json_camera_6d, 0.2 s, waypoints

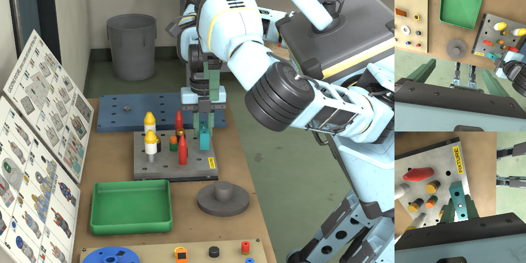R 16 1 1721, 1 88 47, 100 -5 7, 24. L 30 -104 1436, 0 89 46, -9 -46 88, 110. Base. Camera 855, 0 -89 -46
{"right": {"position": [0.016, 0.001, 1.721], "rotation": [-0.085, -0.467, 0.880, 0.996, -0.046, 0.072], "gripper": 0.024}, "left": {"position": [0.030, -0.104, 1.436], "rotation": [-0.996, 0.043, -0.076, -0.087, -0.463, 0.882], "gripper": 0.110}, "base": [0.000, 0.000, 0.000]}

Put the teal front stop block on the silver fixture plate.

{"right": {"position": [0.016, 0.005, 1.723], "rotation": [-0.086, -0.467, 0.880, 0.996, -0.045, 0.073], "gripper": 0.000}, "left": {"position": [0.030, -0.104, 1.436], "rotation": [-0.996, 0.043, -0.075, -0.087, -0.463, 0.882], "gripper": 0.110}, "base": [0.000, 0.000, 0.000]}
